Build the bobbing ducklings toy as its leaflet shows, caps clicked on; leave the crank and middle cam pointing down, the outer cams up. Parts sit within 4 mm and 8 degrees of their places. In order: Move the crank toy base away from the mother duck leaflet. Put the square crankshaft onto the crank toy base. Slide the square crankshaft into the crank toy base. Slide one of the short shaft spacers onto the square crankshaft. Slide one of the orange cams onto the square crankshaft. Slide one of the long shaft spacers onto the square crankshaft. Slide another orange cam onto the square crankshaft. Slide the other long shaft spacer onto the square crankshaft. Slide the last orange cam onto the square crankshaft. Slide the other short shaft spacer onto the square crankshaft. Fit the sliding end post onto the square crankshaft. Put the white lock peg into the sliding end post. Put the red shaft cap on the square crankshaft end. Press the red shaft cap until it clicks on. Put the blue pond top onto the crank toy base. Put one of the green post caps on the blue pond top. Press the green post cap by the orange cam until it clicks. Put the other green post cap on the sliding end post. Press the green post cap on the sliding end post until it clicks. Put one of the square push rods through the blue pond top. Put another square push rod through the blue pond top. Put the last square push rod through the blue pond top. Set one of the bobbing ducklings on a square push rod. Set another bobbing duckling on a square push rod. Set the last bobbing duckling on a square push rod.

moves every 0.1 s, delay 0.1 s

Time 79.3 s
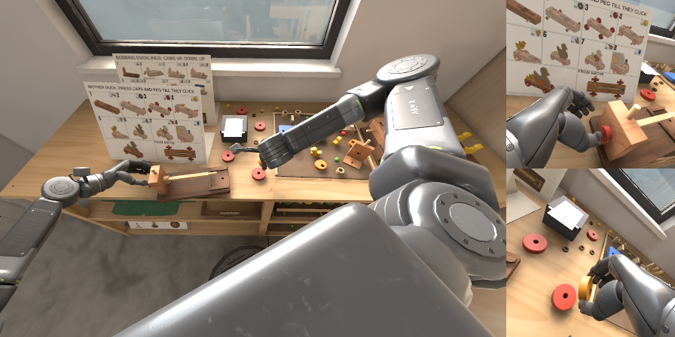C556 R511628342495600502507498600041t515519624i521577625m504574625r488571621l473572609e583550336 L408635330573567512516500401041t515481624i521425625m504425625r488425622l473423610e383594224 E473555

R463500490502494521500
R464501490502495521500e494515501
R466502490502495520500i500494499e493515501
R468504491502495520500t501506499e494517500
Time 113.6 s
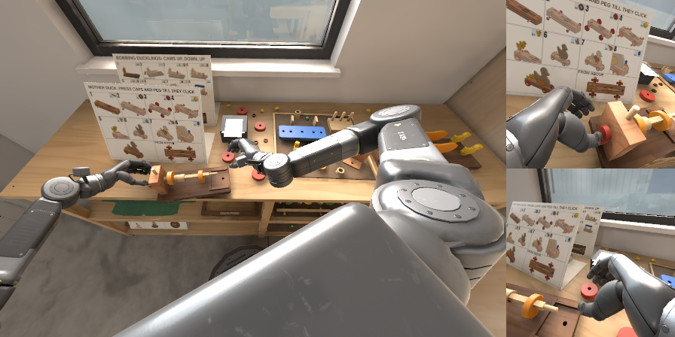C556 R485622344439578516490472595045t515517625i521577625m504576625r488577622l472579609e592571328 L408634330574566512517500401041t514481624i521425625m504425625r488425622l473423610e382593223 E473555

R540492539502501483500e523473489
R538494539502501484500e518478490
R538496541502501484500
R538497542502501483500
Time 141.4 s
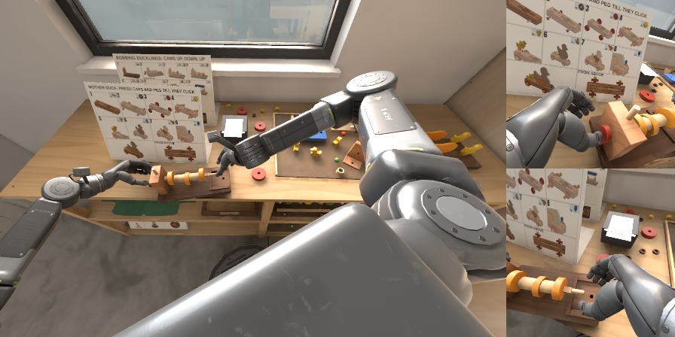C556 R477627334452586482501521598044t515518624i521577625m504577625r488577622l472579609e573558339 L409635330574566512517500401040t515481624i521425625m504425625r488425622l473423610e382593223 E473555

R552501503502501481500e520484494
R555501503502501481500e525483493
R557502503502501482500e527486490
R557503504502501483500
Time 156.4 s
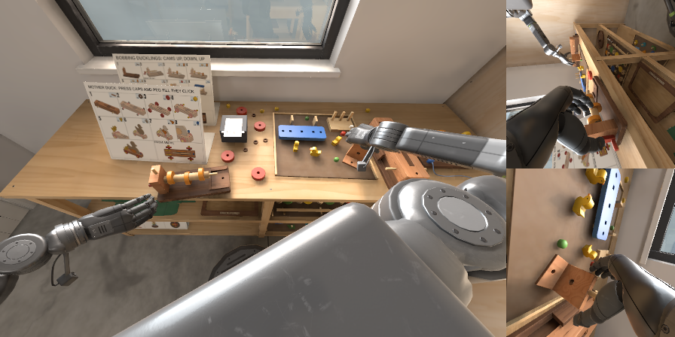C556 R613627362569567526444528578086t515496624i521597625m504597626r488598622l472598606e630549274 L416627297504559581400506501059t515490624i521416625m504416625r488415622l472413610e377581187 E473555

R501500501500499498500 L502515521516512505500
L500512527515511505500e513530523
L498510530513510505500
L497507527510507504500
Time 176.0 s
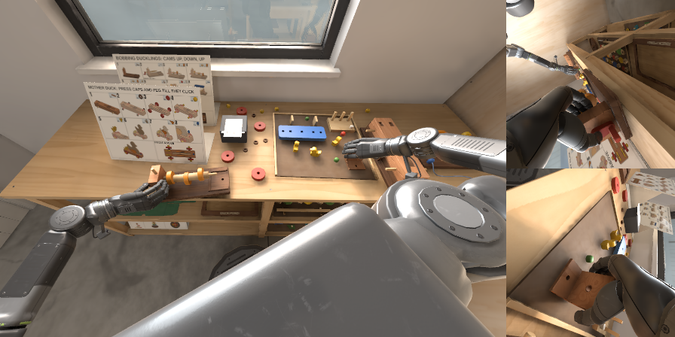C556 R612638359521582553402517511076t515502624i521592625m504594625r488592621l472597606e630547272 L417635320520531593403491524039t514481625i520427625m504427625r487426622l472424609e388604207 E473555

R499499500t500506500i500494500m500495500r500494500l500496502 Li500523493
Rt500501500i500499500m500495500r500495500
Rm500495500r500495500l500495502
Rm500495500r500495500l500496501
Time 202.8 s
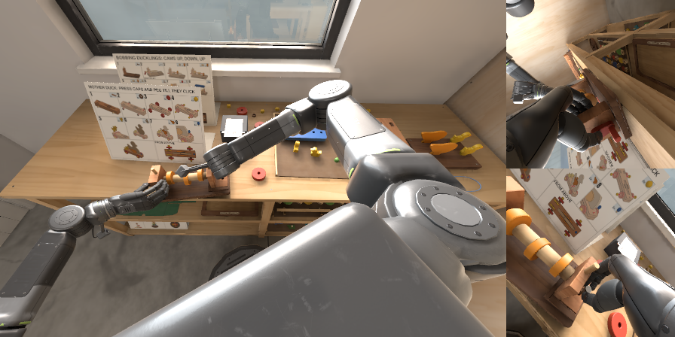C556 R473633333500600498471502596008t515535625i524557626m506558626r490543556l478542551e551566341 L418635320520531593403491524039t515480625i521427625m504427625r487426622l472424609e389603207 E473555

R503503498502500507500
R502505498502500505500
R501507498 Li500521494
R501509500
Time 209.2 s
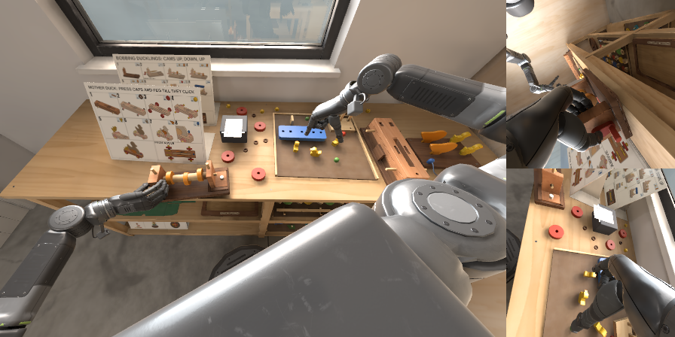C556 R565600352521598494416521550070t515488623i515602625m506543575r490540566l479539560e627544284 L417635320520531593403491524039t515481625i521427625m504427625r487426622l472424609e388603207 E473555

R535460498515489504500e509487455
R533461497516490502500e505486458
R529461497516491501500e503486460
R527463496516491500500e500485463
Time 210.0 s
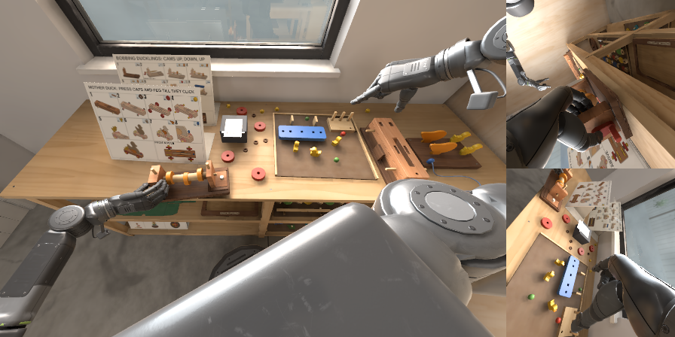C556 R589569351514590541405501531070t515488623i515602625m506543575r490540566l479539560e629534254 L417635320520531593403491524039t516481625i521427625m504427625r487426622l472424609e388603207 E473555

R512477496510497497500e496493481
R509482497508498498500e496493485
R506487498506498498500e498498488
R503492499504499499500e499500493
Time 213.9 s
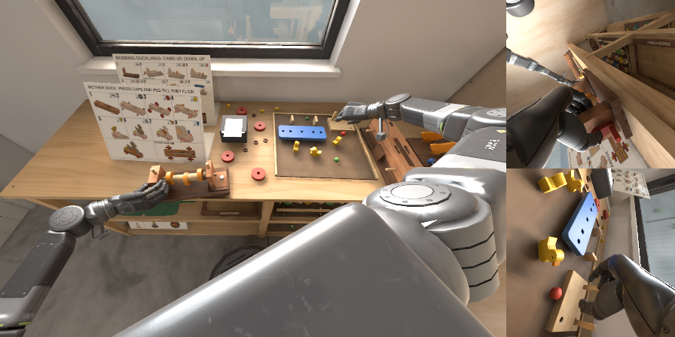C556 R609634403515582556403500526023t515521624i515573625m506543575r490540566l478539560e618557305 L417635320520531593403491524039t515481625i521427625m504427625r487426622l472424609e388603207 E473555

R507507490
R506505491
R506506490
R505505491 Lt499475494i499520495
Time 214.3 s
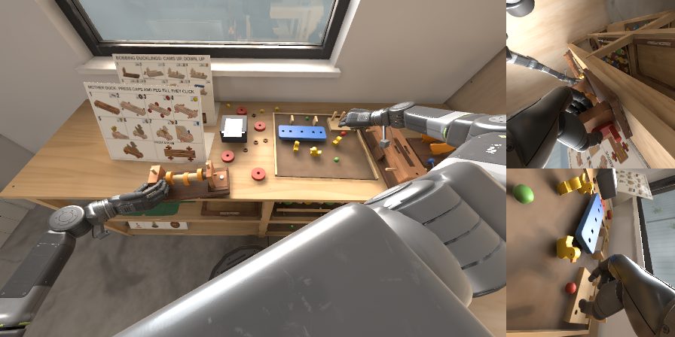C556 R613638398515582556403500526023t515521624i515573625m506543575r490540566l478539560e619559302 L417635320520531593403491524039t515481625i522427625m504427625r487426622l472424609e388603207 E473555

R505504492
R503502495
hold
hold
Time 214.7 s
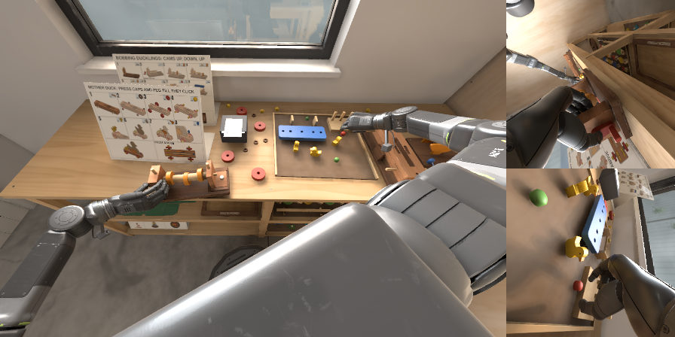C556 R614639396515582556403500526023t515521624i515573625m506543575r490540566l478539560e620559300 L417635320520531593403491524039t515481625i521427625m504427625r487426622l472424609e388603207 E473555

R499499499
hold
R499501500
R497506501499499500500
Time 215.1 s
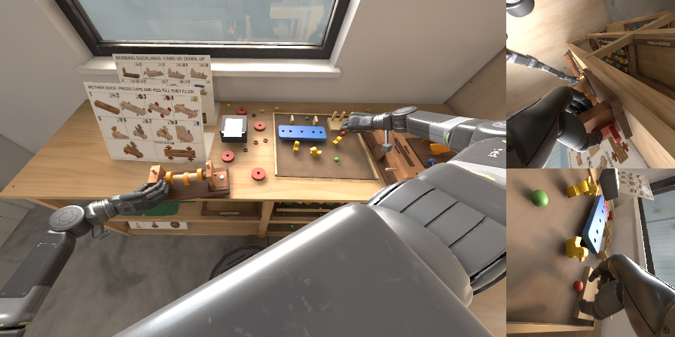C556 R614639396515582556403500526023t515521624i515573625m506543575r490540566l478539560e620559300 L417635320520531593403491524039t515481625i521427625m504427625r487426622l472424609e388603207 E473555

R496512502e496522498
R496514502e496526497
R497512501e496522497
R498508500e497514497
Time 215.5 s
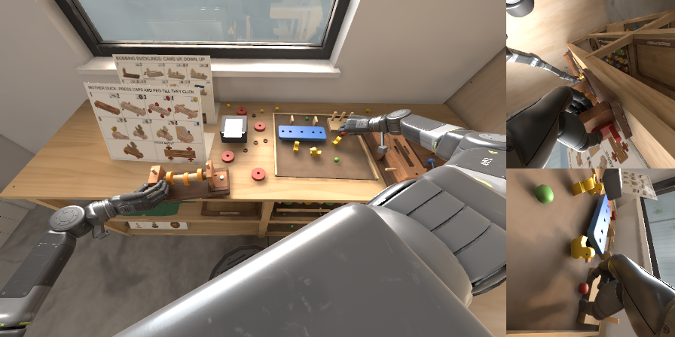C556 R613645396514582555403500525023t515521624i515573625m506543575r490540566l478539560e619569299 L417635320520531593403491524039t515481625i521427625m504427625r487426622l472424609e388603207 E473555

Rt500504500i500496500e499507498
R499501499t500505500 Lt500476494
R500500499i500496500
Rt500504500i500496500
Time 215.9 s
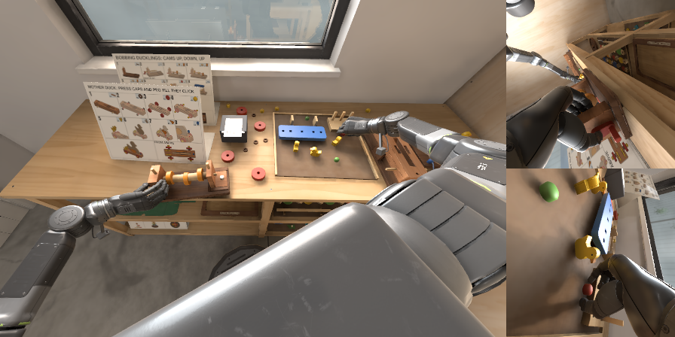C556 R613646397514582555403500525017t515525624i515570625m506543575r490540566l478539560e619571299 L417635320520531593403491524039t515481625i521427625m504427625r487426622l472424609e388603207 E473555

Rt500504500i500496500
Rt500504500i500496500
Rt500504500i500495500
Rt500504500i500495500
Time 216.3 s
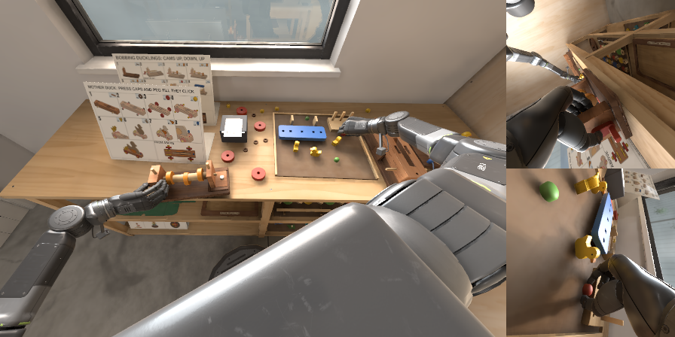C556 R613646397514582555403500525012t515528624i515567625m506543575r490540566l478539560e619571299 L417635320520531593403491524039t515481625i521427625m504427625r487426622l472424609e388603207 E473555

Rt500504500i500495500
Rt500504500i500494500
Rt500502499i500497499
Rt501507498i501492497m500500498r500500499l501500498
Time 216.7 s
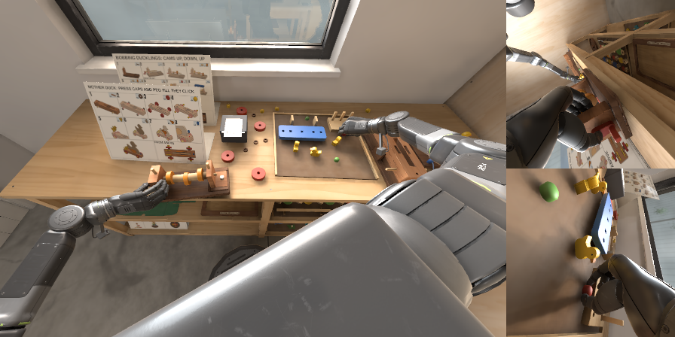C556 R613646397514582555403500525007t515531625i515563626m506543575r490540566l478539560e619571299 L417635320520531593403491524039t515481625i521427625m504427625r487426622l472424609e388603207 E473555

R499498500t501508497i502491497m500500497r500500497l501500497
R499495500t501506498i501494498e501500498
R496488501499501501500t501507498m500500497r500500497l501500497e502497497
R492481503497502503500m500500497r500500497e502493499
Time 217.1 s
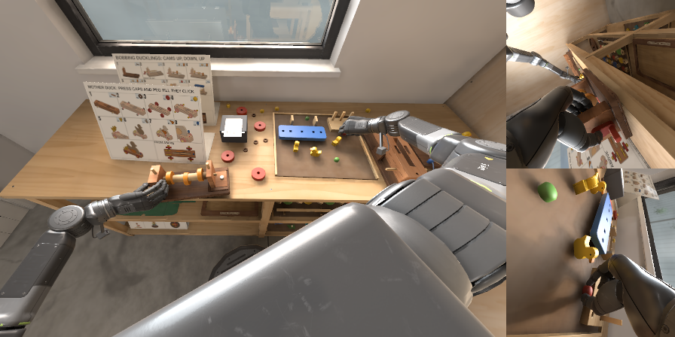C556 R613644397514583554403500526006t515531624i516562625m506544572r490540563l479539557e619571298 L417635320520531593403491524039t515481625i521427625m504427625r487426622l472424609e388603207 E473555

R485474506495505506500m500500497l500500498e502488502 Li499520494
R477470508493507509500e501484505
R468470507491508511500m500500497r500501498l500501498
R462471505489509512500
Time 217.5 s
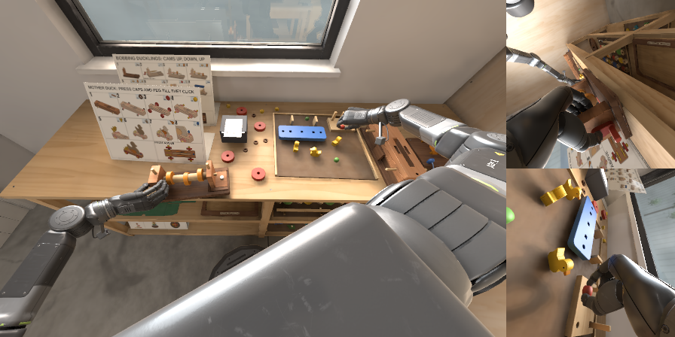C556 R606635399510588547406493533006t515531624i516562625m506544569r490540561l479539555e619567299 L417635320520531593403491524039t515481625i520427625m504427625r487426622l472424609e388604207 E473555

R457474501489509513500
R454476497489510513500m500501498r499501499l500501499 Lt500476495
R451480493489510513500
R448482490489509513500i501494499 Li500520495
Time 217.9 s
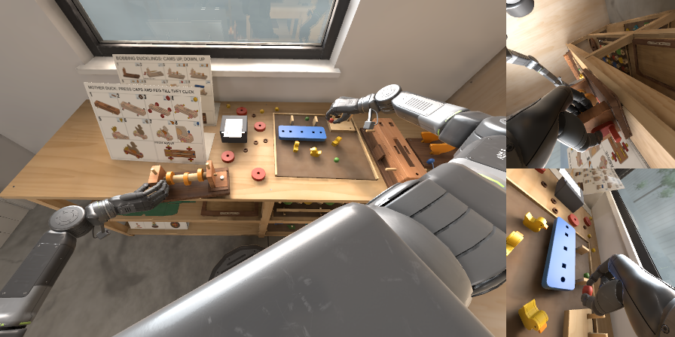C556 R588626398499595532413484547007t515531624i516562625m506544566r490541559l479541553e619560302 L417635320520531593403491524039t515481625i520427625m504427625r487426622l472424609e388603207 E473555

R448486486489509513500t501508498i501492498m500500499r500501499l500500499
R448487484490509512500t501510498i501491498m500500498r500501498l500501499
R447490482490509512500t501511497i501489497l500501498 Lt500476494i500520495
R448492481491508512500t501512496i502488496r500501498
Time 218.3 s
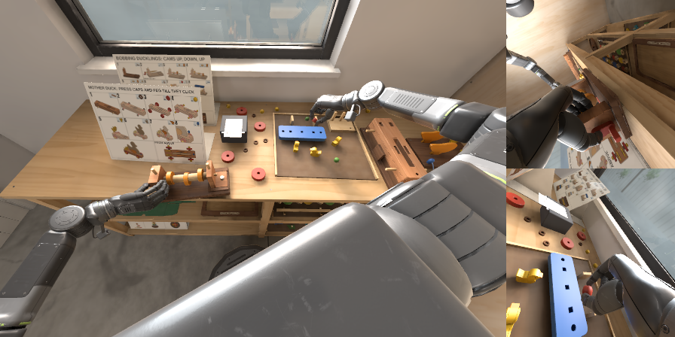C556 R564620391484597517425477562006t515532624i515562625m506545564r490542557l478542552e620555302 L417635320520531593403491524039t515480625i521427625m504427625r487426622l472424609e388604207 E473555

R449495479491508511500t501513496i502486495m500500499
R449496478491508511500r500501499
R449497477490508511500i502487496
R449498475490508511500
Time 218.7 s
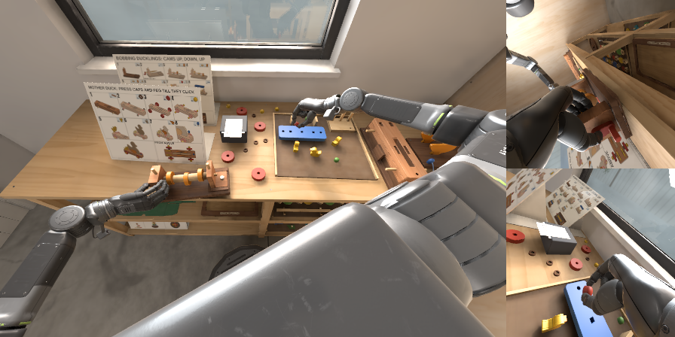C556 R545619383473596509435475571006t515532624i515561625m506545563r490543556l478542551e619557303 L417635320520531593403491524039t515480625i521427625m504427625r487426622l472424609e388604207 E473555

R450500474491508511500
R450502473491508511500
R451504472491508511500 Li500521494
R453504472491508511500t502512496i502489496
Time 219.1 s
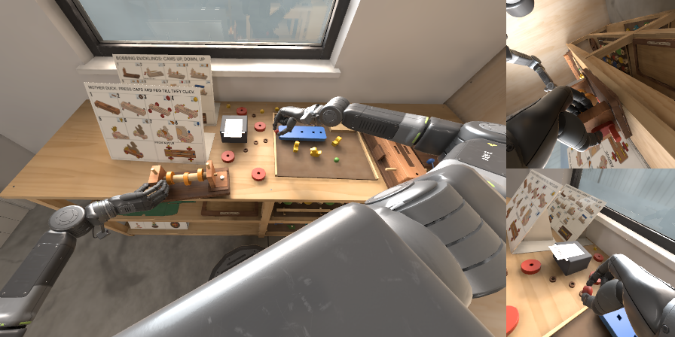C556 R524619372459591500446476581006t515532624i516561625m506545563r490543556l478542551e617565304 L417635320520531593403491524039t515480625i521427625m504427625r487426622l472424609e388603207 E473555

R453506470490508511500t501511497i501490497
R454507470490508511500t501507498i501494498
R456509469491508511500t501506498
R456511468490509511500t501505499i501495499m500500501r500500501l501499501
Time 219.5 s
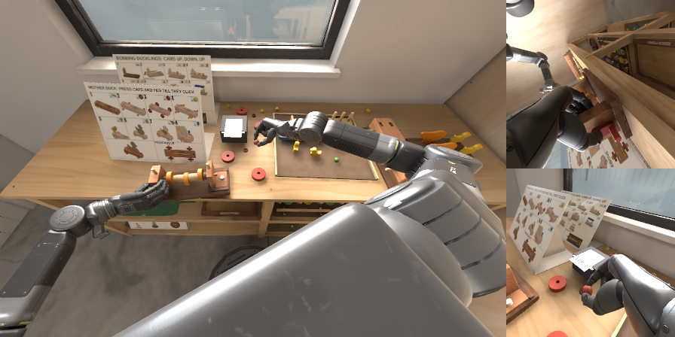C556 R505622360445583493459480589006t515532624i515562625m506545563r490543556l478542551e611582304 L418635320520531593403491524039t515480625i522427625m504427625r487426622l472424609e388604207 E473555

R458513467490509511500
R459514466490509512500m500500502
R462516465490509512500i501493498r500500501l500500501
R465517465490509512500
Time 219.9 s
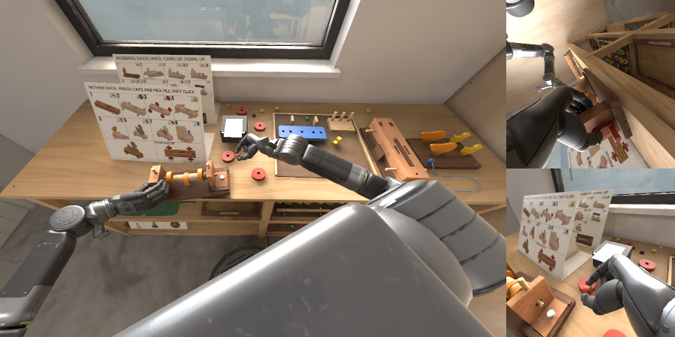C556 R487627347431572490474488596007t515532624i516562626m507545564r490543557l479541552e599605295 L418635320520531593403491524039t515480625i522427625m504427625r487426622l472424609e388604207 E473555

R472517470491508510500
R479515476492507509500
R486511483494505507500t500507498
R491507489496503504500
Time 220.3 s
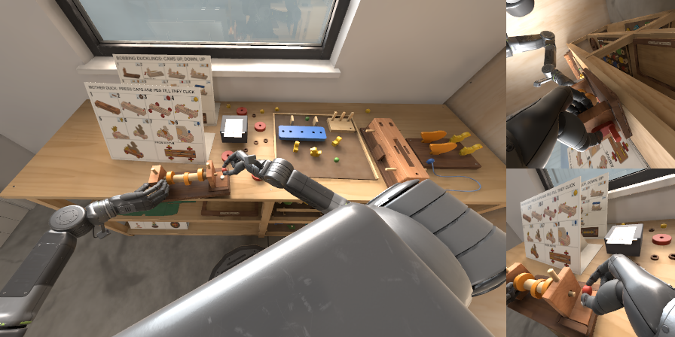C556 R476633335421560490486497599007t515532624i516562625m507545565r490543558l478541553e587621280 L418635320520530593403491524039t515480625i522427625m504427625r487426622l472424609e388604207 E473555

hold
R499501499
R501500500500500500500 Li499522494
hold
hold
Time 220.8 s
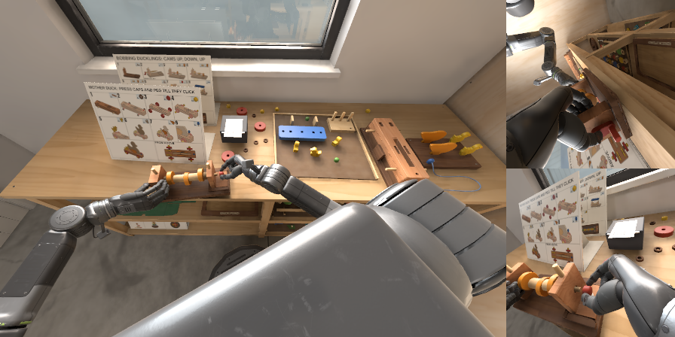C556 R475634333419558490487499599006t515532624i516562625m507545565r490543558l478541553e584623275 L418635320520530593403491524039t515480625i521427625m504427625r487426622l472424609e388604207 E473555

Lt500477493
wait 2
R501499500
Li499522493
Rt502507498 Lt500477494
hold
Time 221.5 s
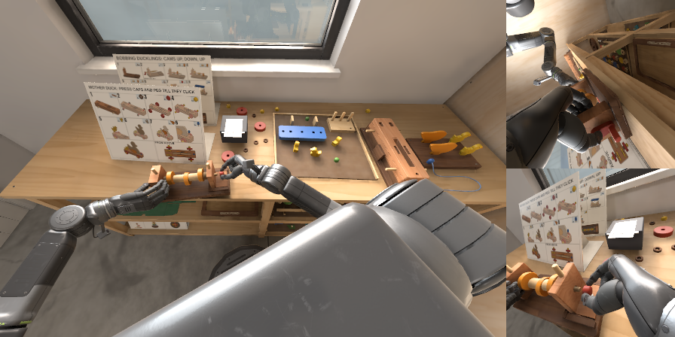C556 R475634333419558490487499599006t515532624i516562625m507545565r490543558l478541553e584623275 L418635320520531593403491524039t515480624i521427625m504427625r487426622l472424609e388604207 E473555

hold
R499499499500501501500 Lt501476495
R497498499 Li500522494
R495497498500501502500
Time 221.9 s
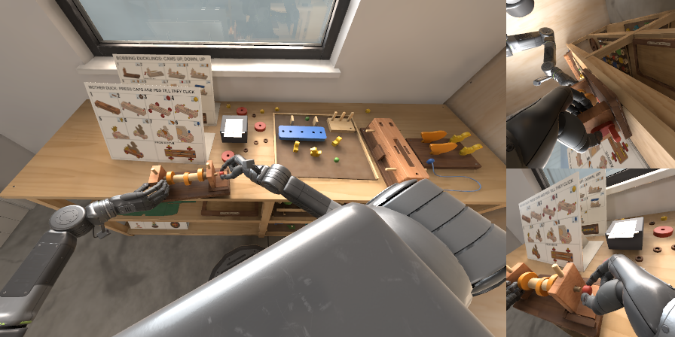C556 R475634333419558491488499599006t516532624i516562625m507545565r490543558l478541553e583624274 L418635320520531593403491524039t515480624i520427625m504427625r487426622l472424609e388604207 E473555

R494497499500501502500
R493498499
R493499499 Lt501477495
R495499499
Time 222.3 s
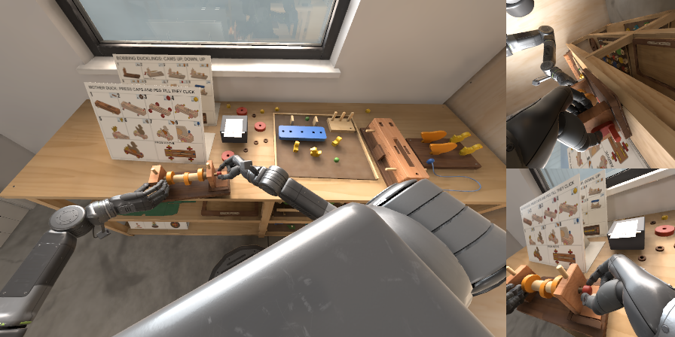C556 R472633332418556492489499599006t516532624i516562625m507545565r490543558l478541553e580625273 L418635320520531593403491524039t515480625i520427625m504427625r487426622l472424609e388604207 E473555

R497499500
R498499500
hold
hold
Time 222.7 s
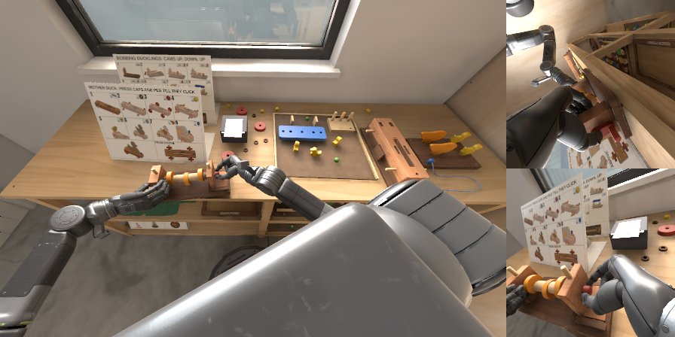C556 R471633332418556492489499599006t516532624i516562625m507545565r490543558l478541553e579625273 L418635320520531593403491524039t515480625i520427625m504427625r487426622l472424609e388604207 E473555

Rt500504499i500495499 Li500523494
R499500500t500501500i500498500 L500499500500501500500
R498500500t500499500i500501500e501499504
Rt500499500i500501500e501499504
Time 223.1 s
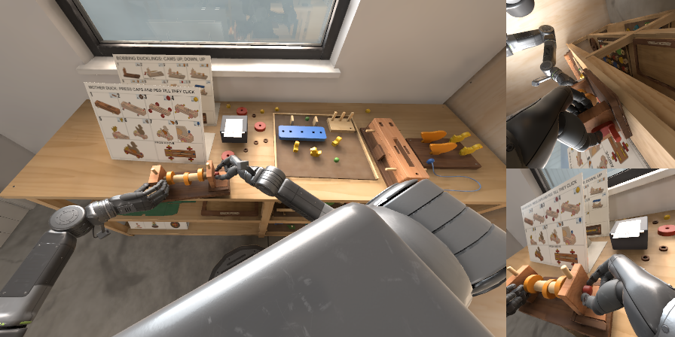C556 R470633332418556492489499599007t516531624i516563626m507545565r490543558l478541553e579625273 L418635320520530593403491524039t515480625i521427626m504427625r487426622l472424609e388604207 E473555

Rt500498500i500502500 Li500523493
Rt500497500i500502500
Rt500494500i500506500m500500501r500499501l500500501
R502499500t500492500i500507500m500501503r500500502
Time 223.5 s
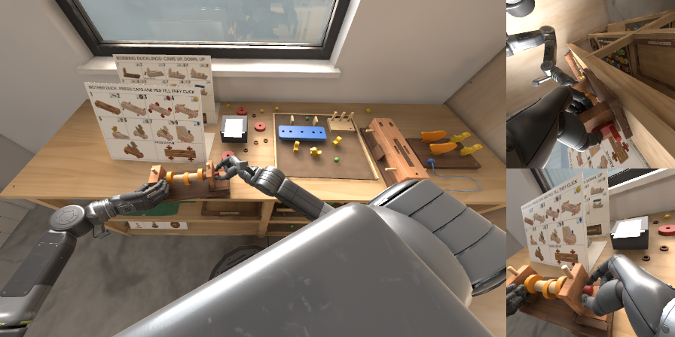C556 R470633332418556492489499599012t515528624i516566626m507545565r490542558l478541553e579625274 L418635320520530593403491524039t516480625i522427626m504427625r487426622l472424609e388604207 E473555

R508499501m500499506r500497504l501497503 L500500500
R513500501500500501500m500499507r500497504l501498504 Lt500477494i498523493
R515502497499500505500m500499506r500498504
R514503492499500508500
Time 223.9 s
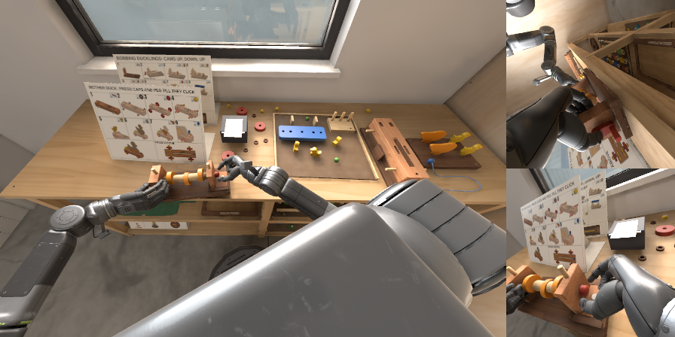C556 R474633332416554491489499599020t515522624i516572626m507544572r490539563l479539557e584623272 L418635320520530593403491524039t515480625i521427625m504427625r487426622l472424609e388604207 E473555

R509504488499500511500r500500502l500500502
R504505487499500512500r500500502
R499504490499500508500l500500502 L502499501
R495501495499500504500 L503499501
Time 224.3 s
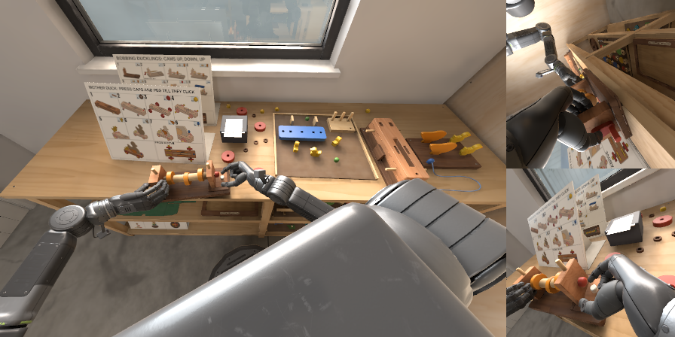C556 R476634327410542491489499599021t515522624i516572626m507544574r490540565l479539559e588622265 L418635320520530593403491524039t515480625i521427625m504427625r487426622l472424609e388604208 E473555

R493500499r500501501 L505499501i500523493
R493500500 L506499501
R492500499 L508499501t500475494
R491500498 L508500501
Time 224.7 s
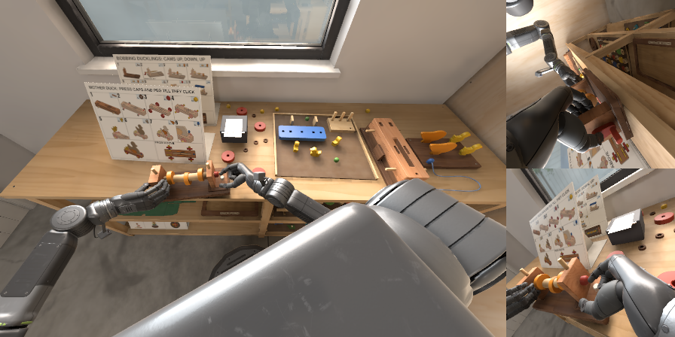C556 R475634327409541491490499599020t515522624i515571625m507544574r490540566l479539559e586623264 L418635320519530593403490523041t516484625i522431625m504427625r487426622l472424609e388604207 E473555

Ri500501500 L508500501t499472494i499518494
R492501498 Lt499470494i499516495
R494501499 Li499515496
R496501499 L505500501i499514496
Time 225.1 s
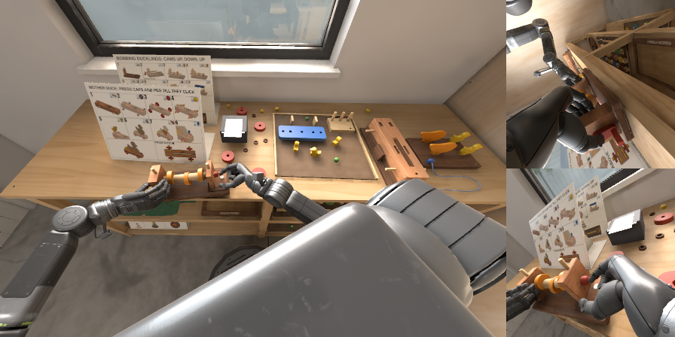C556 R474634327409541492491499600020t515522624i514571625m507544574r490540566l479539559e585624264 L419635320519530593403490523041t516486625i522433624m504427625r488427622l472424609e388604207 E473555

R499501499 L502499501t498469493i499512496
R503501500 L499499501i499512496
R506501503i501501501 L498499500t499469493i499511496
R507500507 L499499500
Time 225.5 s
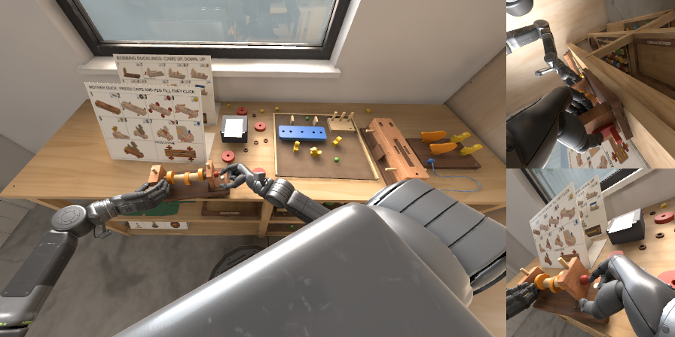C556 R476635327409541491489499599021t515522624i515572625m507544574r490540566l479539559e588622264 L418635320520530593403491524039t515481624i521428625m504427625r488426622l472424609e389604207 E473555

R504499513 L500499500i499515496
R499499516i500499499
R492499513 Li500517497
R488500506t499502500i499496499 Lt500476494
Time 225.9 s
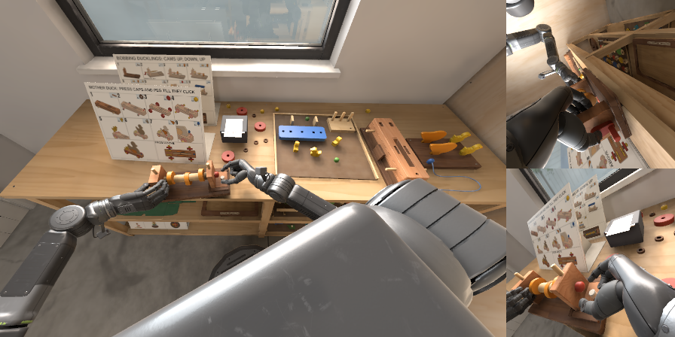C556 R476634332409541490489499599021t515522624i516572625m507544574r490540566l479539559e588622269 L417635320520531593403491524038t514479624i520426625m504426625r488426622l472424609e389604207 E473555

R488500501t499504500i499497500
R490500499t500504500
Rt500504500i500497500 Li500518496
R498499500t500503500i500496500 Lm501501500
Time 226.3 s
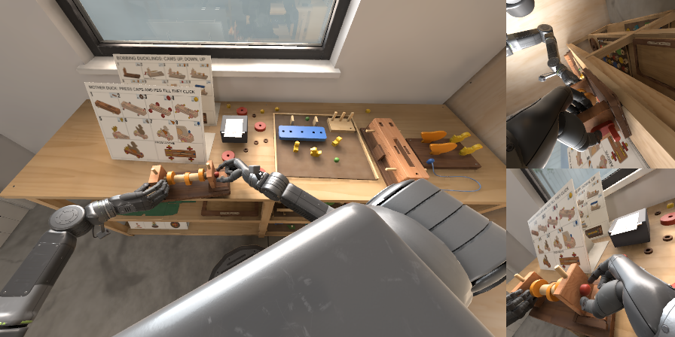C556 R471635332409541490489499599015t515526624i515568625m507544574r490540566l479539559e583624270 L418635320520531593403491524038t515479624i520425626m504426625r488426622l472424609e389604208 E473555

Rt500503500 Lt500477494i500519496
Rt500503500i500496500
Rt500502500i500498500
R501500501t501506499i501494499m500500499r500500498l500500499 Li500519495
R502500501t501512497i502489497m500500497r500500497l501500497 Lt500478494i500520495
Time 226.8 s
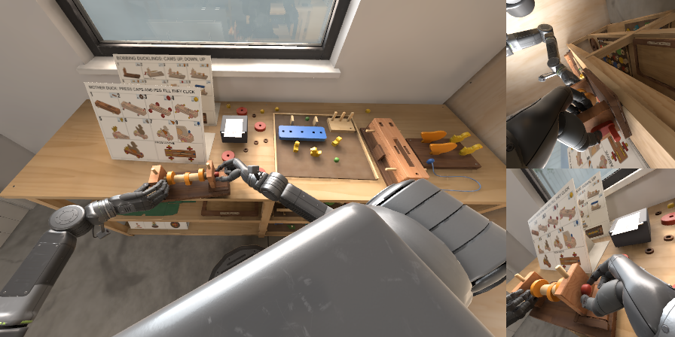C556 R471634332409541490489499599010t515529624i515565625m507544574r490540566l479539559e583624270 L417635320520531593403491524038t515479624i521426626m505426625r488426622l472424609e389604208 E473555

R504500501t501513496i502487496 Lm500502500
R504499501t501514496i502487496m500500497r500500497 Lt500478495
R504499501m500500497r500500497l501501497 Lm499502500
Rm500500497 Li500520495
